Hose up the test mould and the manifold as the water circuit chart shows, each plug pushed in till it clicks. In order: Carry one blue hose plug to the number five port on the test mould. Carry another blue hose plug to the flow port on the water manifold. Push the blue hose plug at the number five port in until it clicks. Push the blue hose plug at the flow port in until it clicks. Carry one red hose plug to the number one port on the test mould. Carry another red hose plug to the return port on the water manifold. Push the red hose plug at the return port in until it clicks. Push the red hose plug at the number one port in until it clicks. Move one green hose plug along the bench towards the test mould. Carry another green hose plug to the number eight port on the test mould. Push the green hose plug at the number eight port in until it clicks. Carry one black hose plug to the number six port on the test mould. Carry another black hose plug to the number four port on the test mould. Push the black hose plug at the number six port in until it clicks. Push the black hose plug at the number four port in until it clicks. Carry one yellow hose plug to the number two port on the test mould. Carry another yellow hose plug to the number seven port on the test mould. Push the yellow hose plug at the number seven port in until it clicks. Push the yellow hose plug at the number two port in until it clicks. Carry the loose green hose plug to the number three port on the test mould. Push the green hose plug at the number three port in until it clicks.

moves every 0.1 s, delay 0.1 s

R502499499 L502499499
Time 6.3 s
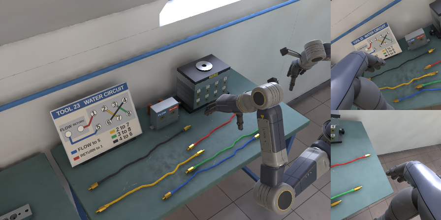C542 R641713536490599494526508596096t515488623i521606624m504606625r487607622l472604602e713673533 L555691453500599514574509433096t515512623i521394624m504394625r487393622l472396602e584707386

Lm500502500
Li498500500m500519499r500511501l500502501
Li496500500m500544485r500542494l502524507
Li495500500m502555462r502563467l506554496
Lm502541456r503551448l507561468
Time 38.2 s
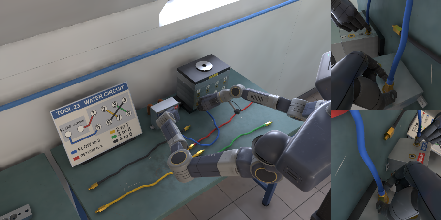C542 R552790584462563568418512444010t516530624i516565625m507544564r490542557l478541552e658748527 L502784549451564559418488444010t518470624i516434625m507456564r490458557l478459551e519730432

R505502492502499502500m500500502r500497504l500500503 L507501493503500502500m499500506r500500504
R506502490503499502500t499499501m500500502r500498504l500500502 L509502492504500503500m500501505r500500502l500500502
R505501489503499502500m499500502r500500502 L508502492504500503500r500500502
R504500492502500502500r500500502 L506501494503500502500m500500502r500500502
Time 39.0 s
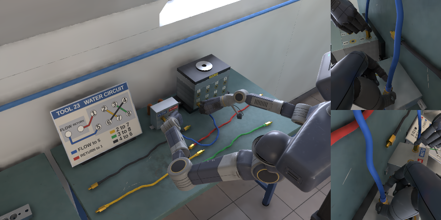C542 R554791580459558570419512443012t515527625i516566626m506543573r490539565l479540558e663753524 L506785546448558563419488443011t516472624i515434625m506457574r490459565l478460558e519734425

Ri500494500
Rt500506500i501493500 Li500505500
Rt500506500i501493500 Lt500497500i500505500
Rt500500499i501493500
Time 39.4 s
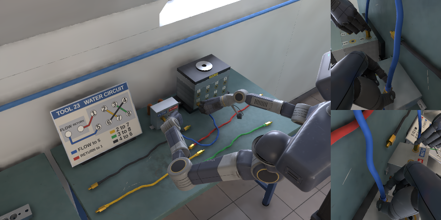C542 R554791580459558570419512443005t515532625i516561626m506543574r490540566l479539560e663753524 L506785546448558563419488443008t515470624i515437625m506457574r490459566l479461560e519734425

R501499499t500502499i500496499 Lt500497500i500505500
Rt501512496i502489495m500500499r500500499l500500499 Lt500497500i500505500
Rt502522492i503481491m500500497r500500497l501500497
Rt503527490i504477489 Lt501496499i501506498
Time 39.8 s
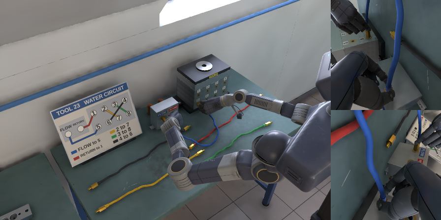C542 R554791580459558570419512443001t515533625i516556626m506543574r490540566l478539559e663753524 L506785546448558563419488443002t515467624i516442626m506456574r490459566l479461560e519734425

Rm500500497r500500497l501501497 Lt502487496i503514494m500500497r500500497l500500498
Rm500500497r500500497l501501497 Lt502478492i504522490
Rt502524490m500500497 Lt502478491i504522489m500500497r500500497l501500497
R500498501i503476489m500500497r500500497l500500498 L499498501t502477491i503523489m500500497r500500497l501499497
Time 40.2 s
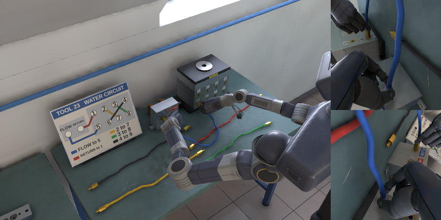C542 R554791580459558570419512443000t516536624i517556626m506544571r490540563l479539556e663753524 L506785546448558563419488443001t515466624i517444625m506456573r490459565l479461559e519734425

R498498504e495493506 L496498504m500500497
R497497508m500500497r500501497l500500498 L493497506m500500497r500500497l500500498
R496497512 L490497508m500500497r500500497l500500498
R495498516t502522491m500500497r500501498l500501498 L487498510
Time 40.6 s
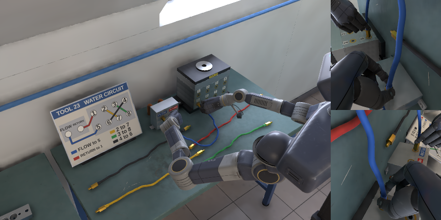C542 R554791580459559570419511443000t516537624i517556626m506544567r490540559l479540553e662752525 L505785546449559563418488444000t517465624i518444625m506456568r490459561l479460555e520734427

R494498519 L484499512m500500497r499499497l500499498
R494497518t501523491m500501498r499501499 L485499511501499501500
Li502524489m500500497l500499498
R498497511m500501499l500501499 L490499505e499497501
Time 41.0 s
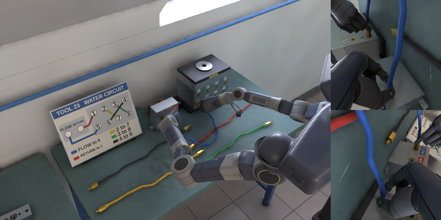C542 R553791582459560569420512442000t518537624i517556626m506544564r490541557l478541551e659750526 L504784548450559563418489445000t517464623i519443626m506456565r490459558l479460553e521735430

R500498505r500501499 L495500501m500499498r500499499l500499499e496495496
R502498499 L499500498e496497492
R503498495 L503499495
R504498493 L505499494
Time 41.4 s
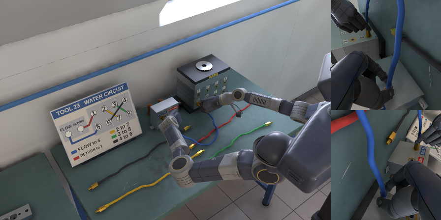C542 R553791581459559570419512443000t517537624i517556626m506545563r490542556l478542551e661751526 L504785547449558563418488444000t515464623i517443626m506455563r490458556l478459551e520733428

hold
R502498496t502521491i503478490r500501500 L503498496
R501498498t503523490i504476489 L502498498
hold
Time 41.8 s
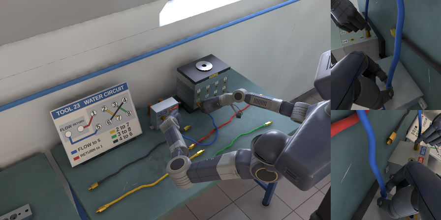C542 R553791581459558570419512443000t516537624i517556626m506545563r490543556l478542551e663752525 L505785547448558563419488443000t514464623i516443626m506455562r490458556l478458551e519733426

Rt502522491 L502498498t505478491r500499499
hold
hold
Ri503478489 Lt505479492i504523490
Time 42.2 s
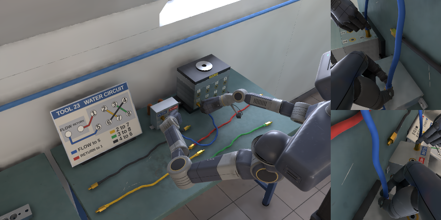C542 R554792581459558570419512443000t514538624i517554625m506545563r490543556l478542551e663752525 L505785547448558563419488443000t514464623i516444626m506455562r490457556l478458551e519733427

Rt503518493i502482492m500500501r500500501l500500501 Lt502490497i501511496
R502495496t502504497i500496497m500500502r500499502l501499503 L503498496t500501500i501500500
R502496495t500490500i497511500m500499509r500499505l501498507 L504498495t500501500i500498500
R502497494t500485501i495518501m500500508r500498508l500498505 L504498495t500502500i500497500
R503496494t499484502i496518501m500500506l500499503 L503497495t500503500i499497500
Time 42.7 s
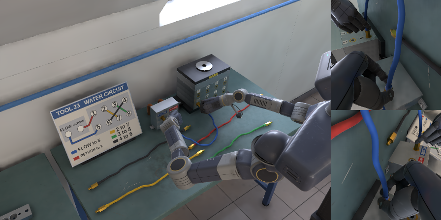C542 R554792581459558570419512443000t516537623i518555624m506544566r490542559l479540554e663752525 L505785547448558563419488443003t513466624i516442626m506455562r490457556l478458551e519733426

R504497496i498510500m500500502r500499504l500500502 L503496496t501509500i499490499m500501503r500502502l500501502
R504490495t500497500i499503500m500500502 L504489496t501509500i499489499m500501504r500501504l501502503
R506482494t500501500i500499500r500499501 L506481494m500501508r500503505l501502505
R507478492m500500502l501500501 L506477492i500496500m500500505r500501506l500501503
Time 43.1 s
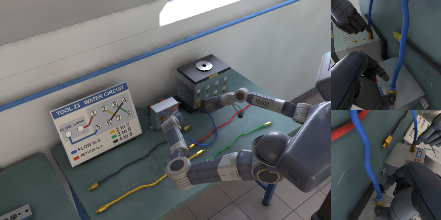C542 R555789579459558570419512443021t515522625i515572625m506544572r490541565l478539558e665753524 L506783545448558563418488443014t514473624i515433625m506456565r490459558l478460553e518731424

R506480492m500499501r500500501 L506479492m500500506l500500502e492481494
R504488495l500500501 L504487495t501501501m500500504r500499503l500500502e495487498
Li500501500r500500502e499497501
R500499500 Lm500500502r500500502
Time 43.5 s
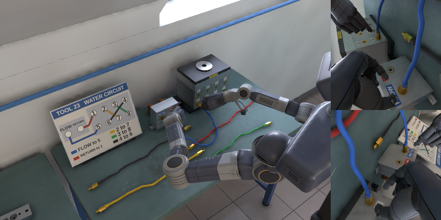C542 R557781576459558570419512443019t515523625i515571625m506543574r490540566l479539559e667753525 L508775542448558563419488443019t515477624i515429625m506457573r490460564l478461557e514724421

L501499500r500500502l500500502
hold
hold
R501499498 Ll501500501
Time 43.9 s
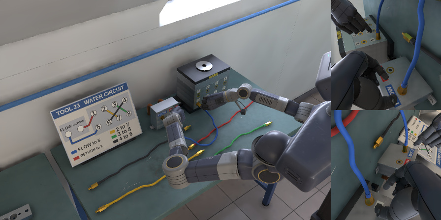C542 R557781576459558570419512443019t515523625i515571625m506543574r490540566l478540559e667753525 L508775542448558563418488443019t515477625i515429625m506457574r490460566l478461559e514724421

R501499498 L502498499
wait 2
L501499499
hold
R506497499500502500500 L504497496500499500500
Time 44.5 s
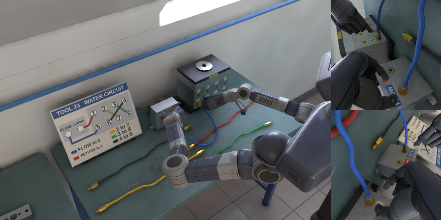C542 R557781576459558570419512443019t515523625i515571625m506543574r490540566l478540559e667753525 L508775542448558563418488443019t515477625i515430625m506457574r490460566l479461560e514724421

R515494499500505500500e510502497 L509494491500497501500
R523492498500508500500 L512492486500495501500
R527492496500511500500 L516492484500495500500e494479492
R528492494500514500500 L518494484500494499500e500506488
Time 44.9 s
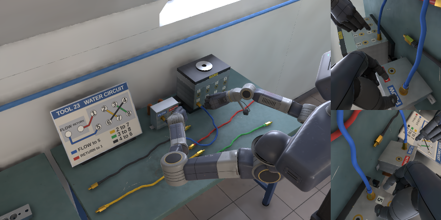C542 R562779576464558573415512449019t515523625i515571625m506543574r490540566l478540559e672754523 L511773539445557561421488440019t515477625i515430625m506457574r490460566l479461560e512716419

R526492494500517500500 L517496485500492499500e506529485
R525492494500518500500 L515495485500491500500
R527492494500518499500 L514494485500491501500
R529492495501518500500 L515493485500490501500
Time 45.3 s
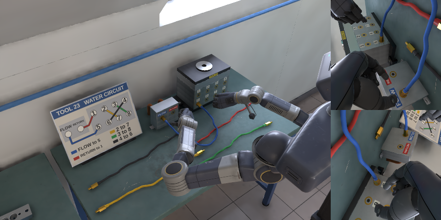C542 R574776574482558579405511470018t515523625i515571625m506543574r490540566l478540559e675762513 L518771532440558555428488432018t515477625i515430625m506457574r490460566l479461560e514725412

R529493496501519500500 L516494484500490500500
R528495497500519499500 L516494484500491500500
R525497499500518499500 L515494485500491501500
R523498501500518500500 L515494485500491501500
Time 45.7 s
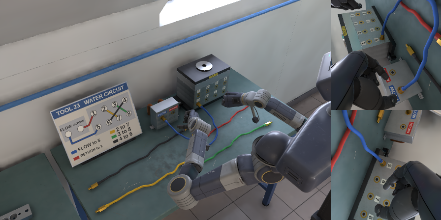C542 R588773572504558581401512497018t515523625i515571625m506543574r490540566l478540559e675768504 L524768525432558545438488422018t515477625i515430625m506457574r490460566l479461560e519737408

R521499502500518500500 L515494486500491500500
R519500503500518500500 L515494486500491500500
R519502505500518500500 L515495486500491500500
R518503507500518499500 L514495487500491500500
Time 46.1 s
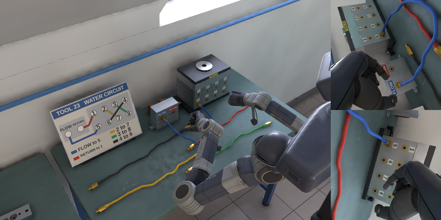C542 R598773573526558577404511524018t515523625i515571625m506543574r490540566l478540559e673770500 L530765518427558536449489415018t515477625i515430625m506457574r490460566l479461560e524745408

R516502507500518499500 L513494487500491500500
R515502507500518500500 L512494488500491500500
R514501506500518500500 L512495489499491500500
R516500506500517500500 L513495488499492501500
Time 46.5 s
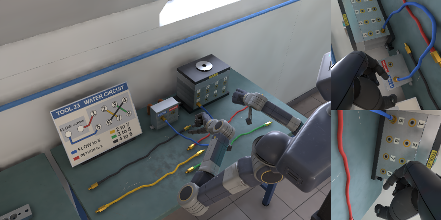C542 R606774576546558567414512549018t515523625i515571625m506543574r490540566l478540559e670769502 L535763512423558526461489409018t515477625i515430625m506457574r490460566l479461560e528750411

R520500507500516500500 L516494484500492501500
R521499507501513500500 L516494484500493500500
R515498505501510500500 L511495489500495500500
R509499503500506500500 L506497494500497500500
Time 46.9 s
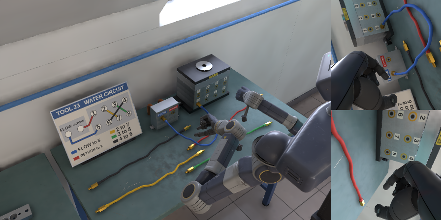C542 R614774579561558554428511568018t515523625i515571625m506543574r490540566l478540559e667768504 L541761506420558516472489405018t515477625i515430625m506457574r490460566l479461560e532753415

R503499500 L502499497
R501499499500501500500
R500499499
hold
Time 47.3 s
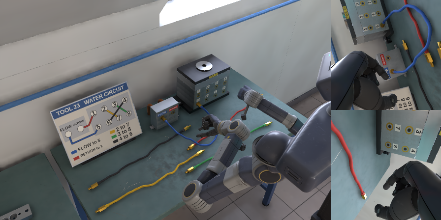C542 R616774579564558551432511572018t515523625i515571625m506543574r490540566l478540559e667767505 L542760505420558514475489404018t515477625i515430625m506457574r490460566l479461560e533754416

hold
hold
R500500500 L500500500
L500501500
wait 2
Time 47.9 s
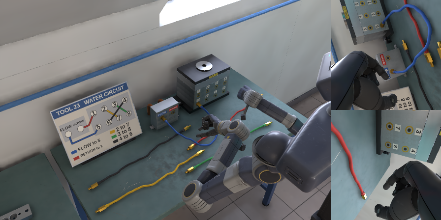C542 R616774580564558551432511573018t515523625i515571625m506543574r490540566l478540559e667767505 L542761505420558514475488404018t515477625i515430625m506457574r490460566l479461560e533754416

hold
B501497500
B505487500
B511472500
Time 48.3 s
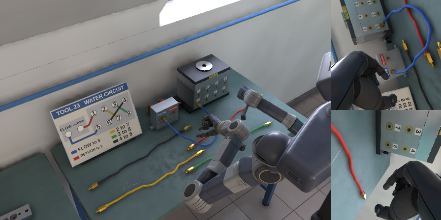C542 R616774580564558551432511573018t515523625i515571625m506543574r490540566l478540559e667767506 L542761505420558514475489404018t515477625i515430625m506457574r490460566l479461560e533754416

R504502504 B517460500
R506503506499500500500 B520451500
B521447500
B520448500
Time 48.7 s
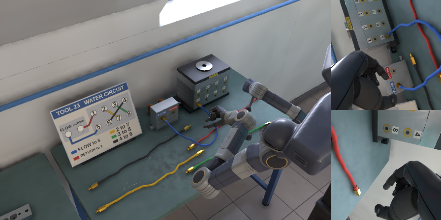C542 R627774598564558550432512572018t515523625i515571625m506543574r490540566l478540559e676767520 L553761523420558514474488404018t515477625i515430625m506457574r490460566l479461560e542754431

B518455500
B515464500
B510477500
L498500497500500500500 B504490500
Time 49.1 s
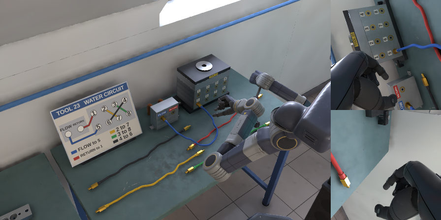C542 R639774615564558550432512572018t515523625i515571625m506543574r490540566l478540559e688767538 L565761540419558514475488404018t515477625i515430625m506457574r490460566l479461560e554754448

hold
hold
hold
hold
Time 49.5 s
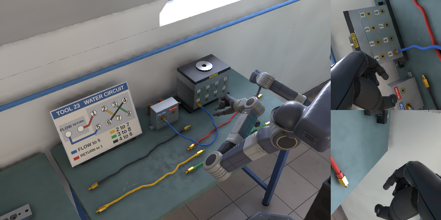C542 R638773614564558551432512572018t515523625i515571625m506543574r490540566l478540559e689767541 L564761539420558514475488404018t515477625i515430625m506457574r490460566l479461560e555754451

hold
hold
hold
hold
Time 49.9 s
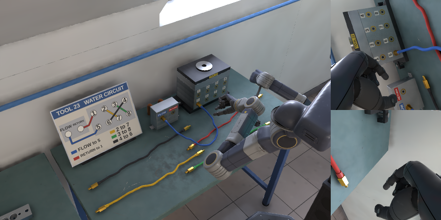C542 R639774615564558550432512572018t515523625i515571625m506543574r490540566l478540559e689767541 L565761540419558514475488404018t515477625i515430625m506457574r490460566l479461560e555754451

L500499498
R501501499
R501509500
R500518500 L501500500
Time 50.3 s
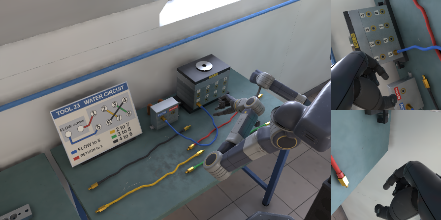C542 R639774615564558551432512572018t515523625i515571625m506543574r490540566l478540559e689767540 L565761540420558514475488404018t515477625i515430625m506457574r490460566l479461560e555754451

R500528499
R500534499
R501534499
R501530499
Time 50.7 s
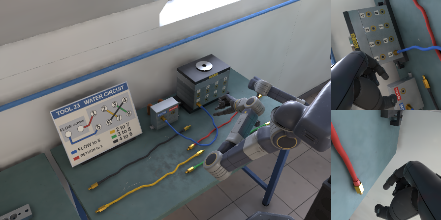C542 R639788615564558550432512572018t515523625i515571625m506543574r490540566l478540559e691769536 L565761540420558514475488404018t515477625i515430625m506457574r490460566l479461560e555754451

R500525499
R500520499
R500517499
R501514499
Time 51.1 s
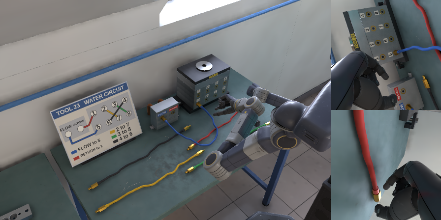C542 R639798615564558550432512572018t515523625i515571625m506543574r490540566l478540559e691770533 L565761540420558514475488404018t515477625i515430625m506457574r490460566l479461560e555754451

R501508499
hold
hold
hold
Rt500506500i500496500
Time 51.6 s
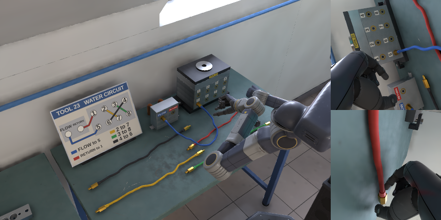C542 R638801615564558551432512572018t515523625i515570625m506543574r490540566l478540559e691771532 L565761540420558514475488404018t515477625i515430625m506457574r490460566l479461560e555754451

hold
Ri500495500
Rt500505500i501494500
Rt500505500i501494500
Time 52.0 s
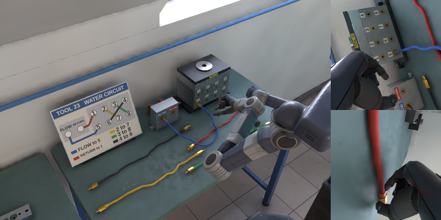C542 R638801615564558551432511572012t515529625i514569626m506543574r490540566l478540559e691771532 L565761540420558514475488404018t515477625i515430625m506457574r490460566l479461560e555754451

Rt500505500i501494500
R501501499t500505500i501493500
Rt500503500i501493500
Rt501507497i502491497r500500499
